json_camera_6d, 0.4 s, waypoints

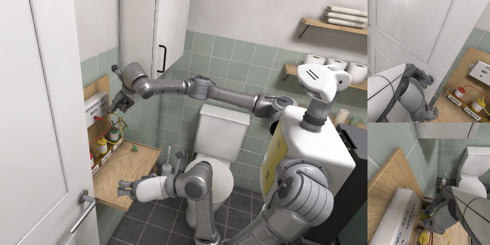R -319 -51 1034, -70 70 14, 21 1 98, 2, tips 16 37 135, 20 61 136, 7 48 68, -11 47 60. L -165 194 768, -54 7 84, 81 -21 54, 58, tips 13 -14 134, 26 -88 135, 7 -88 135, -11 -44 71. Base. Camera 790, 13 -84 -53
{"right": {"position": [-0.319, -0.051, 1.034], "rotation": [-0.680, -0.716, 0.156, 0.210, 0.014, 0.978], "gripper": 0.002, "thumb": [0.016, 0.037, 0.135], "index": [0.020, 0.061, 0.136], "middle": [0.007, 0.048, 0.068], "ring": [-0.011, 0.047, 0.060]}, "left": {"position": [-0.165, 0.194, 0.768], "rotation": [-0.217, -0.974, -0.059, 0.814, -0.214, 0.540], "gripper": 0.058, "thumb": [0.013, -0.014, 0.134], "index": [0.026, -0.088, 0.135], "middle": [0.007, -0.088, 0.135], "ring": [-0.011, -0.044, 0.071]}, "base": [0.000, 0.000, 0.000]}

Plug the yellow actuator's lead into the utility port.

{"right": {"position": [-0.323, -0.052, 1.034], "rotation": [-0.655, -0.746, 0.120, 0.173, 0.007, 0.985], "gripper": 0.000, "thumb": [0.019, 0.060, 0.126], "index": [0.021, 0.038, 0.126], "middle": [0.007, 0.048, 0.068], "ring": [-0.011, 0.047, 0.060]}, "left": {"position": [-0.165, 0.194, 0.768], "rotation": [-0.217, -0.974, -0.059, 0.814, -0.214, 0.540], "gripper": 0.058, "thumb": [0.013, -0.014, 0.134], "index": [0.026, -0.088, 0.135], "middle": [0.007, -0.087, 0.135], "ring": [-0.011, -0.043, 0.071]}, "base": [0.000, 0.000, 0.000]}
